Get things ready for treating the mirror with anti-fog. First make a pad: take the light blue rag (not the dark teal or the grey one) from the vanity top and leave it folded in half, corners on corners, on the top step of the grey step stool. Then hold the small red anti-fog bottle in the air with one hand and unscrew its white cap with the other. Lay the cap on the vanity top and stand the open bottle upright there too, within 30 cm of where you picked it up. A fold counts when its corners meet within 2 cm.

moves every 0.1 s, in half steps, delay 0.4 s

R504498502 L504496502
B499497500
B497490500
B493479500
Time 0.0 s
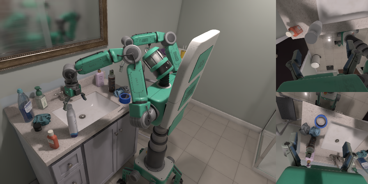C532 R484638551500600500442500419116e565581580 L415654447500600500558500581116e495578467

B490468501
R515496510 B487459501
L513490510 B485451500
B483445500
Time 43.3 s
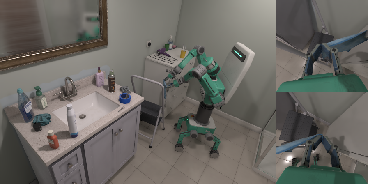C532 R599734702449581530542493590003e685637715 L601735660421559518509483598002e647648586

hold
R478532494505490494500 L504532500501484503500
R457566488509480486500 L505568503501468503500
R448584489510476483500e418560492 L504584506498462504500
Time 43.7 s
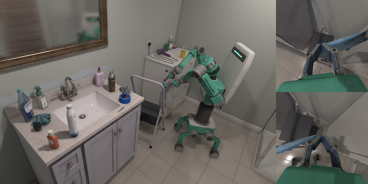C532 R599734702449581530542493590003e685637715 L601735660421559518509483598002e647648586

R451580488510476483500 L507580503498462504500e471572584
R454576485511476485500 L510578502498464504500e451592561
R454572485510476485500 L508574502499466502500e449600547
R471544491506484492500 L507546499501480503500e470566526
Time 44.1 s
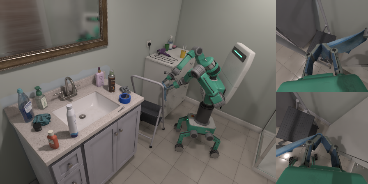C532 R592744700452583529533486593003e673645714 L601745661419558506494483598002e645655600

L505512498501494503500
hold
hold
hold
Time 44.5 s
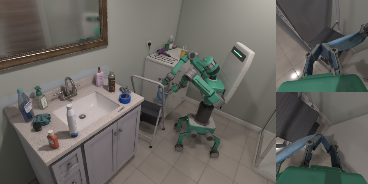C532 R582761697458587527514476596003e660658714 L603762662419556484470483594002e637673611

hold
hold
hold
hold
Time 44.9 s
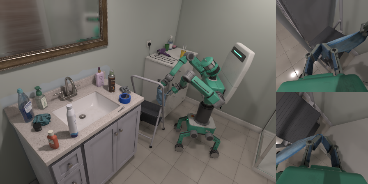C532 R582762697457586527513476596003e660657713 L603762662418555483469483594002e637673611

R496500503 L498500504500498500500
R474516518498490508500 L481516526503486499500e473556510
R448534535497482521500 L462534548507472499500e457606520
R436546532495478524500 L449546547507466499500e468616529
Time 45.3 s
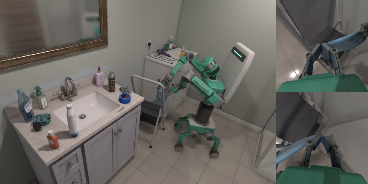C532 R582762697457586527513476596003e660657713 L603762662418556483469483594002e637673611

R439546517496478522500 L450546532506470501500e481604526
R444546498494482517500 L449546509502482505500e488582516
R443548480493488510500 L446548488497492507500e492558507
R444546469492492507500 L445548472496498509500e485556490
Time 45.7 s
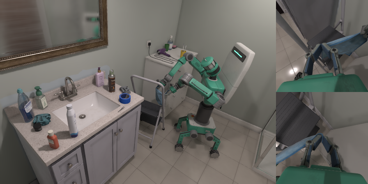C532 R574767702447582522507479597003e656662713 L597768669422557474456481588002e631690615

R445544458492492507500 L444544460495498506500e478560476
R444540454492492507500 L443542453495498506500e482550478
R444536454493492506500e470578499 L444536454495498506500e488536483
R446530455493492506500e473580510 L447532457495498506500e491534487
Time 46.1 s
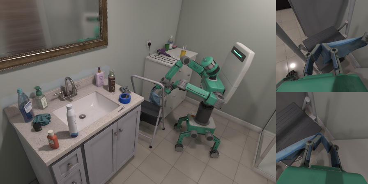C532 R559780700437577510497485599003e649675712 L584780669424554463446479582002e628705617

R447530457492492507500 L446530459495498506500
R449528458492492507500 L449528458495498506500
R450524456493492506500 L451526459495498506500
R453524460493492506500 L454526463495498506500
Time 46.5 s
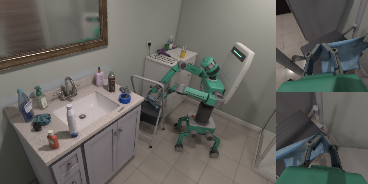C532 R547788690434575503492490599003e642690711 L571789659423549460445481581002e625714612

R460526468493492506500 L462526469496498505500
R479526483 L480526482502500501500
R499526497500498500500 L497526496510504494500
R522524510504500497500 L519524511515508487500e491506478
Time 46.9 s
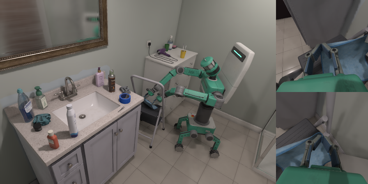C532 R537794683431573496488494599003e639708710 L561795651421544457445482581002e624720610

R540526523505504494500 L537524524519510483500
R552524531508504493500 L548524534522510482500
R553522534508504493500 L548520534520508481500
R535512523505502494500 L532512522512504488500
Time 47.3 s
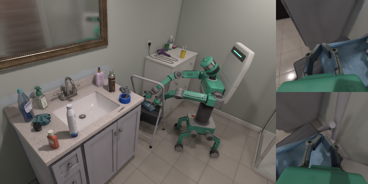C532 R533801680431572493485495599003e639717710 L557802649422547459445480581002e623723608

R516502508
R505498503
hold
hold
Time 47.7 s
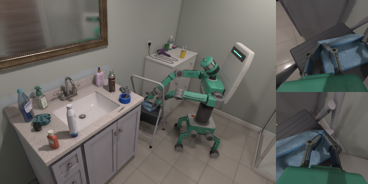C532 R542807687434575499487491599003e639710710 L567807656427562472448475582002e622722605

hold
hold
hold
hold
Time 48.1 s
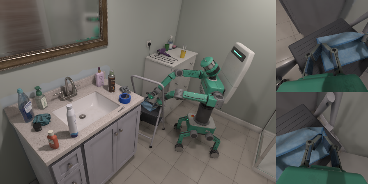C532 R543807687435576499488491599003e639710710 L567807656427563473448475582002e622722605

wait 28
R516500514504504500500 L515500516504502500500
R526506530510508498500 L529506532507506499500
R529508536512508497500 L535508539507506499500
R529510536512508494500 L531508537507506499500e507516512
R527510533511508496500 L528508533507506499500e506516510
R522512528509508495500 L528510529507506499500e507516514
R520516523508506497500 L524512525e508518511
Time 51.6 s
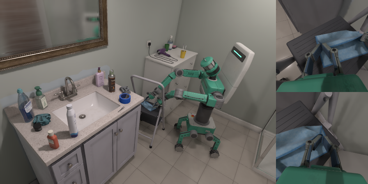C532 R546809692436577505491486599003e639708709 L571809661427564477450473582002e623722607

R517516519505504498500 L518512517504502500500e507516512
R510508511504502500500 L511508510e506508507
R505500504 Le502508501
hold
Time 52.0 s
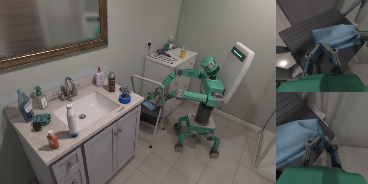C532 R550812698439578514496480598003e639707709 L577811668426566483453469583002e624725610

hold
R503496499500500500500
hold
hold
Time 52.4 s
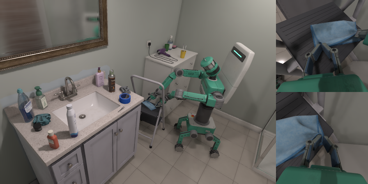C532 R552814701440578516497477597003e639708709 L579813670426566484453468582002e625726611

hold
hold
hold
hold
R503496499500500500513
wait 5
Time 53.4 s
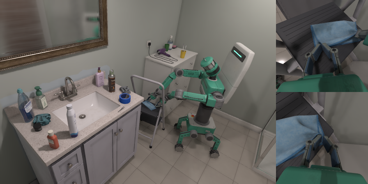C532 R552814701440578516497478597003e639708709 L579813670426566484453468582002e625726611

hold
hold
R503494499
R510484498
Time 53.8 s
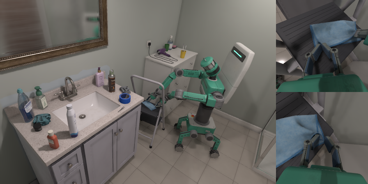C532 R552814701440578516497478597016e639708709 L579813670426566484453468582002e625726611

R515470496
R519458493
R519450492500500500507e506456492
R517440488
R517428484500500500514
R517420482
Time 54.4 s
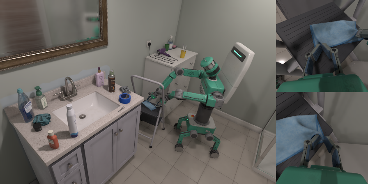C532 R554809700440578516497478597016e640702709 L579813670426566484453468582002e625726611

R517420484
R511448490
hold
hold
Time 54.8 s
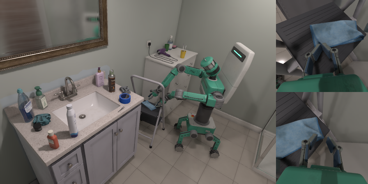C532 R557796697439578516497478598030e643688708 L579813670426566484453468582002e625726611

R501498498
hold
hold
hold
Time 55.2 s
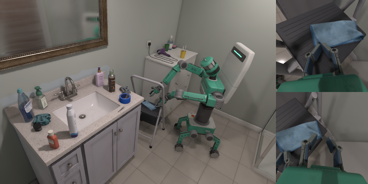C532 R559788696440578516497478597030e645683708 L579813670426566484453468582002e625726611

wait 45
L505500494499498497500
L510504487498496495500
L512504484499494493500
L511504485499494493500
L507502490
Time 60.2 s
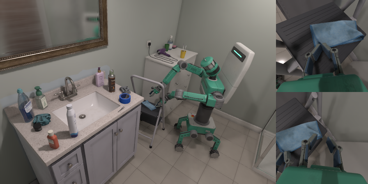C532 R559788695440578516497478598030e645683708 L579813670427566484453468582002e625726611

hold
L501496498
hold
hold
